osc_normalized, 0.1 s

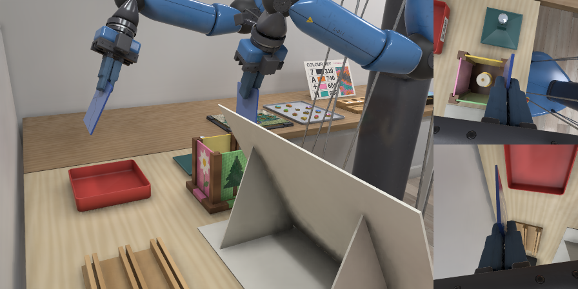R 664 -25 262, 33 43 -84, -87 -21 -45, 7. L 355 62 257, 8 -43 -90, -99 -17 -1, 7. Base. Camera 668 826 442, -28 -89 -36, -96 29 3

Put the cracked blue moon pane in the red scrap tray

[0.000, 0.000, 0.000, 0.000, 0.000, 0.000, 1.00, 0.000, 0.000, -0.014, 0.000, 0.000, 0.000, 0.99, 0.000, 0.000, 0.000]
